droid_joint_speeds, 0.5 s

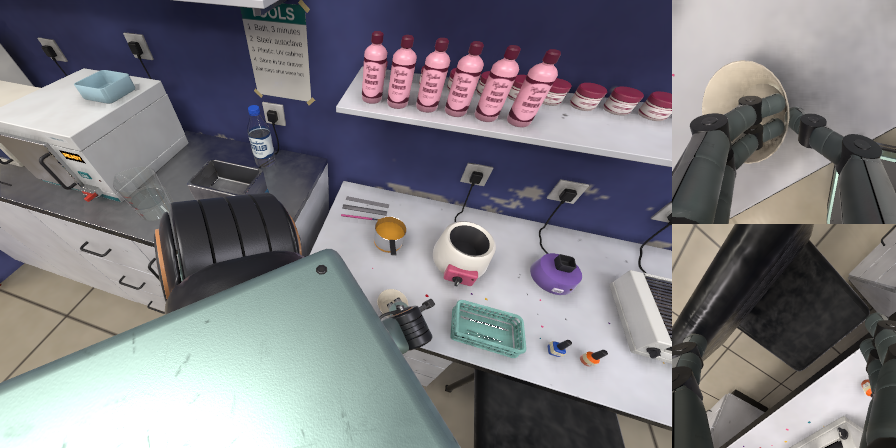R joints 26 0 84 0 -110 -90, 545 -238 969, 0 0 -100, 0 100 0, 126, tips 0 -75 146, 12 74 147, -12 74 147. L joints -16 -7 99 -31 -63 97, 404 285 819, 34 37 -86, 8 -93 -36, 0, tips 0 9 145, 12 -7 146, -12 -7 146. Torso joints 853. Camera 88 69 1611, 29 58 -76, 89 -46 0

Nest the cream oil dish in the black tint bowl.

[0.00, 0.00, 0.00, 0.00, 0.00, 0.00, 0.00, 0.000, 0.000, 0.000, 0.000, 0.000, 0.000, 0.000, 0.000, 0.000, 0.09, 0.02, 0.16, 0.09, -0.22, -0.12, 1.00, 0.000, 0.000, 0.000, 0.000, 0.000, 0.000, 0.000, 0.000, 0.000, 0.000]
